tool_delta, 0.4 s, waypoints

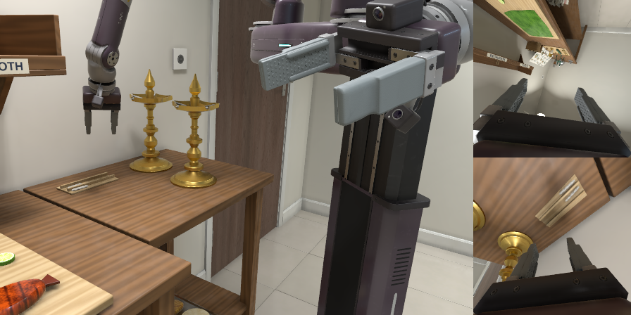R -377 239 1063, -17 94 30, -92 -4 -39, 57. L 59 27 317, -86 31 -41, 47 13 -88, 94. Base. Camera 403, 1 28 96, 100 -5 0

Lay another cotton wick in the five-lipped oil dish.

R564552554479488452500 L500500500500500500500 B500500500
